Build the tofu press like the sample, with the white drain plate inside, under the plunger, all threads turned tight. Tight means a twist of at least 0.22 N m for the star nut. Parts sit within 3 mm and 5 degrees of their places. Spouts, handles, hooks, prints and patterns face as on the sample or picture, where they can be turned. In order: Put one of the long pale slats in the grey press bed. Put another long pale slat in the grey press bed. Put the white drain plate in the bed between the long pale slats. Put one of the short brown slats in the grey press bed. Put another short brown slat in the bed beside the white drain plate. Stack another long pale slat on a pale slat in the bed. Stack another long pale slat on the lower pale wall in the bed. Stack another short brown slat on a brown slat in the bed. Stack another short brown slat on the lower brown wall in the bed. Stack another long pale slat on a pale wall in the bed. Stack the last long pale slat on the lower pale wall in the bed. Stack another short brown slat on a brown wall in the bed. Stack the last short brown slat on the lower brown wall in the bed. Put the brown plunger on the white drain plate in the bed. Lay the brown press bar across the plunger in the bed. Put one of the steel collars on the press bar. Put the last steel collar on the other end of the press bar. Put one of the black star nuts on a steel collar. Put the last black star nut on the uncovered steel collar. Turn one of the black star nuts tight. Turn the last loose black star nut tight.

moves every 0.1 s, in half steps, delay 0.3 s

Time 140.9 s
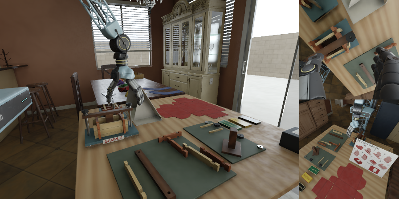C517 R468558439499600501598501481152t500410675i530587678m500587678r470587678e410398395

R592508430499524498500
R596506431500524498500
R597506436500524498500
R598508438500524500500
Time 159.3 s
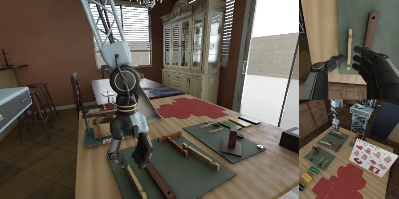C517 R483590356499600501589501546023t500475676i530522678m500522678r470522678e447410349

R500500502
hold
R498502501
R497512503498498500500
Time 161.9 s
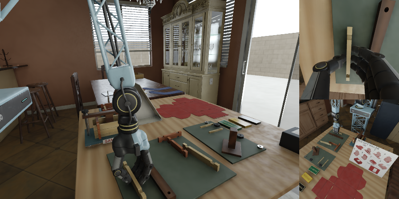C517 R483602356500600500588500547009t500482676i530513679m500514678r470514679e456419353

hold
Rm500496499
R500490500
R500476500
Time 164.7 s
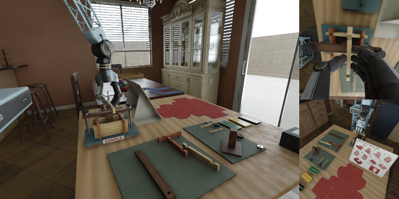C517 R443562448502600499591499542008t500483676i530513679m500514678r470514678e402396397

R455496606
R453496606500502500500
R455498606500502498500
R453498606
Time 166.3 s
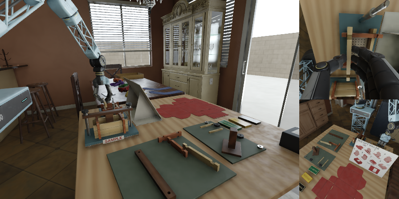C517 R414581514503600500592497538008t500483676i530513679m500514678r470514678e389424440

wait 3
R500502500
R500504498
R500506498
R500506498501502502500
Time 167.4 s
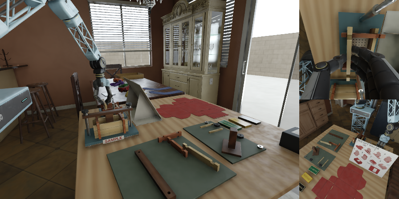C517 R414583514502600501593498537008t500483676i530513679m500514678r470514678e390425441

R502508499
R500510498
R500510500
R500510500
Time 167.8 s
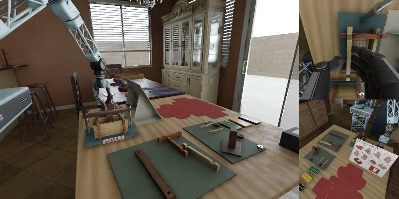C517 R414585514502600501593498537008t500483676i530513679m500514678r470514678e390426441

R500510500
R500510498
R500500500
hold
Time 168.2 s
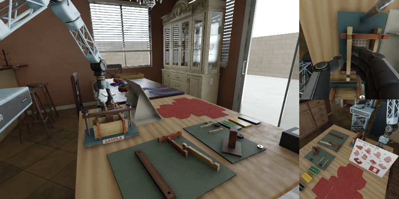C517 R414587514502600501593498537008t500483676i530513679m500514678r470514678e391428442

hold
hold
hold
hold
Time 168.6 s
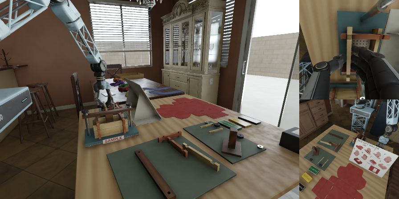C517 R414587514502600501593498537008t500483676i530513678m500514678r470514678e391428442

R500500498t500507497
Rt500504499i500498499m500498499r500498499
R500502498t500499500i500501500m500501500r500501500
hold
R500500500t500499500i500501500m500501500r500501500
R500496500t500499500i500501500m500501500r500501500
R500492500t500498500i500502500m500502500r500502500
R500476498t500494500i500505500m500506500r500505500
R499456496i500508500m500507500r500506500
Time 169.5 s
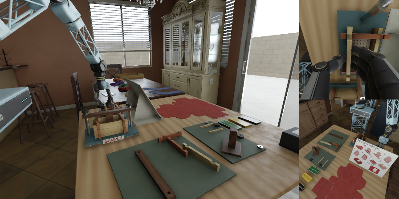C517 R414587514502600501593498537011t500481676i530514679m500515678r470516678e391428442

R501432486
R503414472500498500500t500499500i500504500
R511410449
R518416428498496500500
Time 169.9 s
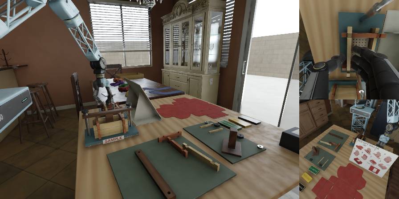C517 R414579513502600501593498537022t500476676i530521679m500521678r470521678e390423438

R530432413
R538448404498496501500
R544464398
R551476397500498502500
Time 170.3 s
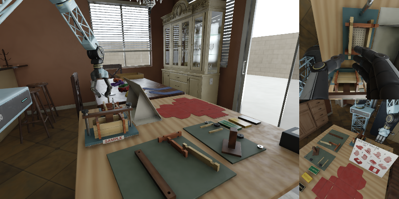C517 R417562500503600501592497539024t500476676i530522679m500522678r470522679e389408423

R555486396498498501500
R561494398498496500500
R564500401498496500500
R568506404
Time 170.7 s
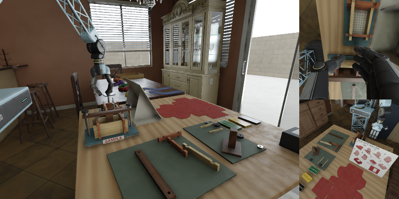C517 R427557479502600501591498541024t500476676i530522679m500522678r470522679e393399409

R570510408498498501500
R574514411498496501500
R578514412
R581514415500496500500
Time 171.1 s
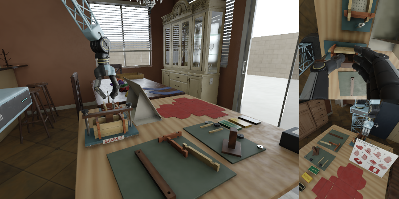C517 R441557459502600501590498543024t500476676i530522679m500522678r470522679e400396400

R583516418
R585516423498496500500
R589516425
R590516428500496500500
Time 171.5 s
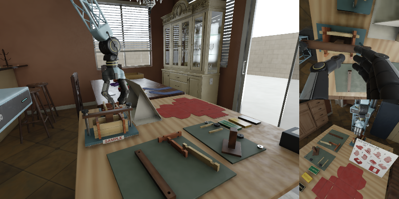C517 R457560442501600501589499545024t500476676i530522679m500522678r470522679e410397392

R592516428
R596516431500498498500
R597514436499498498500
R599516436498496500500
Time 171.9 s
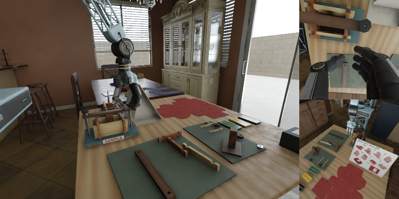C517 R476564427500600501588499548024t500476676i530522679m500522678r470522679e421400386

R600516439
R600516439500496500500
R599514442
R601514443
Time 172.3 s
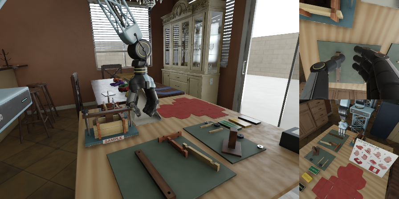C517 R496567414500600500587500550024t500476676i530522679m500522678r470522679e434405380

R602516445499498498500
R602518445499496498500
R602524447500496500500
R600530449500496500500
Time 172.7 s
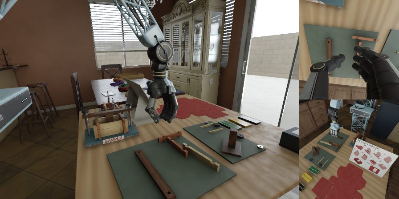C517 R517570402500600500586500551024t500476676i530522679m500522678r470522679e446413374

R597542452
R589552456500496498500
R573564463
R552568472500498498500
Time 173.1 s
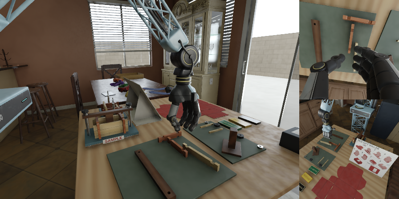C517 R535575393499600500585501553024t500476676i530522679m500522678r470522679e455421369

R528560486499498498500
R511544497
R502524500
hold
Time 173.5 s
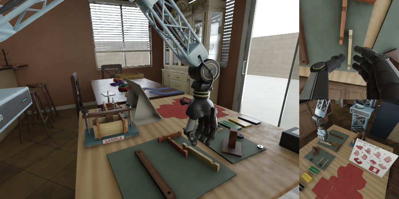C517 R548588386499600500584501555024t500476676i530522679m500522678r470522679e467436365

hold
hold
R499514498
R497528497
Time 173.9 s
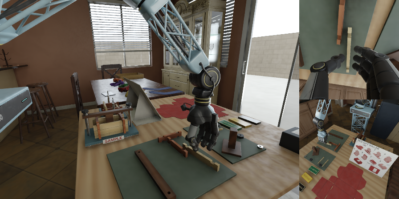C517 R549593385500600500583500555024t500476676i530522679m500522678r470522679e470440366

R497538497
R500534500
R500528500
R500524500
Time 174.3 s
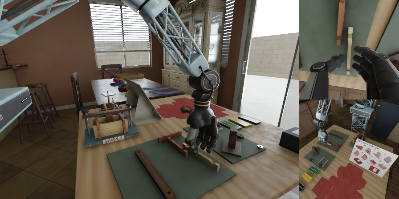C517 R549596385500600499583500555024t500476676i530522679m500522678r470522679e471442366

hold
R500504500
hold
hold
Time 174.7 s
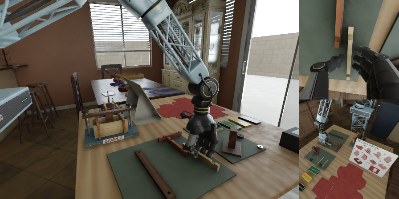C517 R549602385500600499583500555024t500476676i530522679m500522678r470522679e473446367

Rt500505500i500495500m500495500r500495500
Rt500506500i500493500m500494500r500494500
Rt500506500r500494500
Rt500506499i500493499m500494499r500494499
Rt500506499i500493499m500494499r500494499
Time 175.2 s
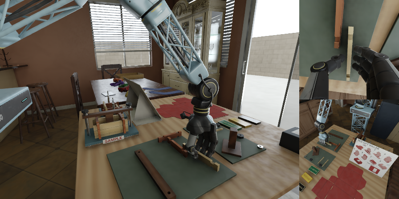C517 R549602385500600500583500555018t500479676i530519679m500519679r470519679e473446367

Rt500501500m500494500r500494500
Rt500501500i500499500m500499500r500499500
Rt500505498i500499499r500499499
Rt500509496i500498498m500499498r500498498
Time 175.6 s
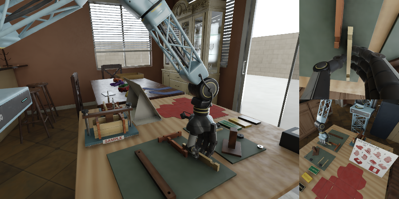C517 R549602385500600500583500555009t500482676i530513679m500514678r470514679e473446367

Rt500510496i500496498m500497498r500497498
Rr500496498
Ri500495498r500495498
hold
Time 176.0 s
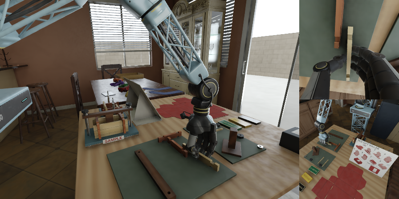C517 R549602385500600500583500555009t500483676i530514678m500515678r470515678e473446367

Rm500496499
hold
R500490500
R500476500
R500456500
R498434500
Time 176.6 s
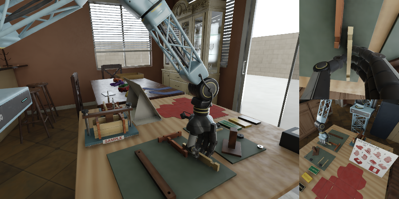C517 R549602385500600499583500555008t500483676i530514678m500514678r470515678e473446367

R498414500
R500396500
R498390500
R498386501
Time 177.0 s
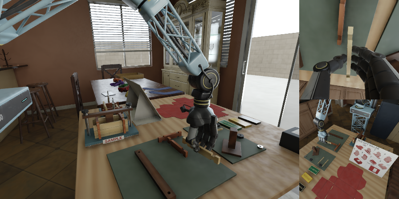C517 R549589385501600500583500555008t500483676i530514678m500514678r470515678e468438366

R486394515
R466410539502502500500
R444436560
R427460570500502500500
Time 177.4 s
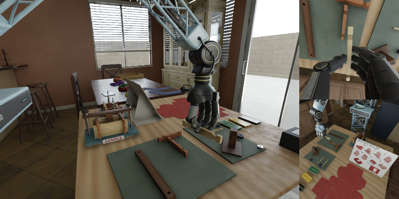C517 R548567386501600500583500555008t500483676i530514678m500514678r470515678e459425364

R418478572500504500500
R412488573
R409494568500504502500
R405496565
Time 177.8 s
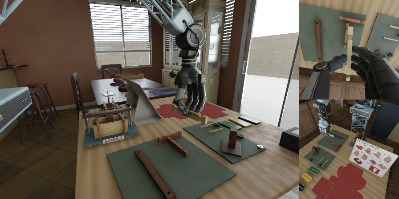C517 R534557399501600501584498553008t500483676i530514678m500514678r470515678e448414370

R405498565500502500500
R403496564502502500500
R405496565502504500500
R407496565
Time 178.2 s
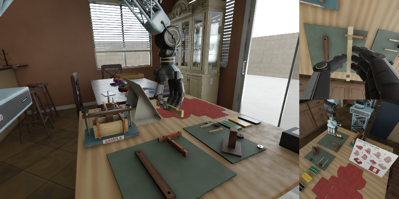C517 R517556411501600500585499552008t500483676i530514678m500514678r470515678e440409375

R409498568500502500500
R410498570500504500500
R415496576
R418496578502502500500
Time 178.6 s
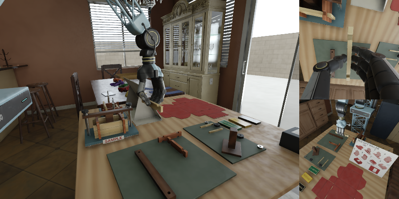C517 R496555426502600501587498550008t500483676i530514678m500514678r470515678e427402382

R423496584502502500500
R427498587500504500500
R433496594500504500500
R438496598
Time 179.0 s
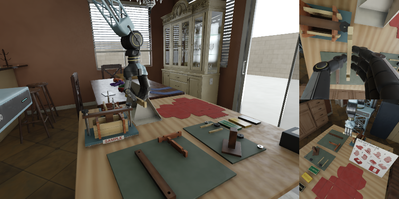C517 R479555442503600501588497548008t500483676i530514678m500514678r470515678e418400390

R445496597502502500500
R448498600502504500500
R451498603
R455498604500502498500
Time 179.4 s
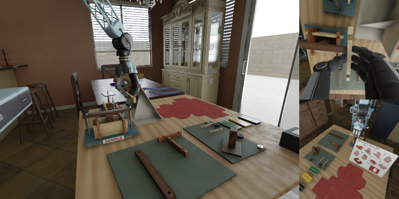C517 R466554462503600501589497546008t500483676i530514678m500514678r470515678e412401399

R457500605502502499500
R455502604502504499500
R455508604
R453512604500502498500
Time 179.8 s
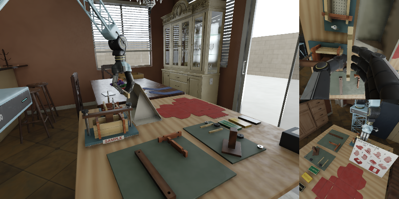C517 R456554483503600501590496544008t500483676i530514678m500514678r470515678e408406411

R450522599502502499500
R447532594502504500500
R448548586502504500500
R451564579
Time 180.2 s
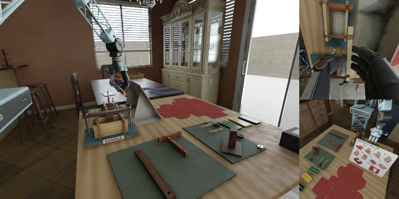C517 R448556502504600501591496542008t500483676i530514678m500514678r470515678e405411420

R458576560502502499500
R472580538502502499500
R485572519502502499500
R495556505
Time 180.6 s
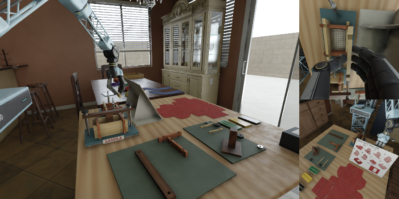C517 R436569520504600501592496540008t500483676i530514678m500514678r470515678e400425437

R500532500
R502514499
hold
hold
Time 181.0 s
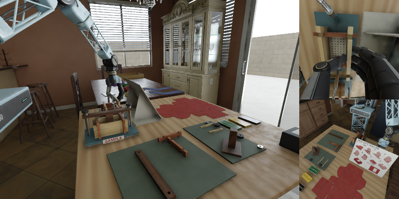C517 R434581523505600502592495539008t500483676i530514678m500514678r470515678e400432442

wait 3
R500498498
hold
hold
R500500498
hold
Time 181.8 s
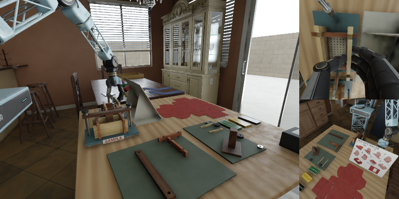C517 R435581523505600502592495539008t500483676i530514678m500514678r470515678e401432442

hold
R500502500498502500500
R500506500
R498510500
R500510500500500498500
R500508498
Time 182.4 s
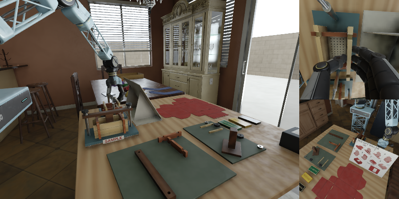C517 R435582523505600501592495538008t500483676i530514678m500514678r470515678e400433443

R498508500
R498510500t500507498i500496499m500495498
R500510500
R500510500
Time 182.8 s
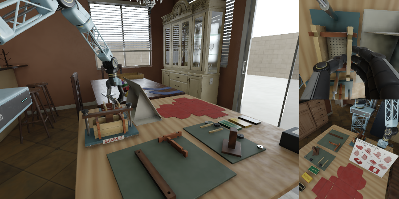C517 R435584522506600501592494538008t500483676i530514678m500514678r470515678e400434444

R500510500
R500510500
R500510500
R500508500
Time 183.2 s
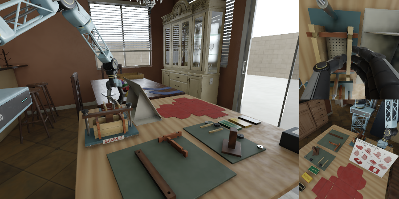C517 R435586522506600501592494538008t500483676i530514678m500514678r470514678e400435445

R500508500
hold
R500498500
hold
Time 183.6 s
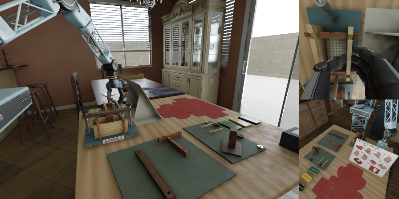C517 R435587523506600501592494538008t500483676i530514678m500514678r470514678e400436445

hold
hold
hold
hold
R500500498t500505498i500497499m500497499r500497499
